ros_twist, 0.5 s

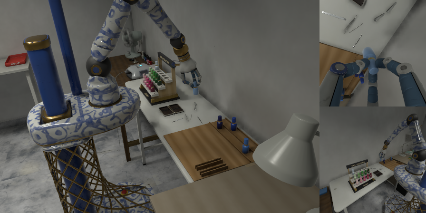R 525 2 204, 32 -1 -95, 95 0 32, 14, tips 0 -15 146, 12 7 146, -13 8 146. Base. Camera -36 -1220 778, 25 85 -46, 94 -32 -9

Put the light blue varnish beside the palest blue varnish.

twist: {linear: {x: -0.070, y: 0.228, z: 0.056}, angular: {x: 0.00, y: 0.04, z: 0.00}}
gripper: {position: 0.000}
thumb: {thumb_x: 0.000, thumb_y: 0.000, thumb_z: 0.000}
index: {index_x: 0.000, index_y: 0.000, index_z: 0.000}
middle: {middle_x: 0.000, middle_y: 0.000, middle_z: 0.000}
cmd_vel: {linear: {x: 0.000, y: 0.000}, angular: {z: 0.000}}
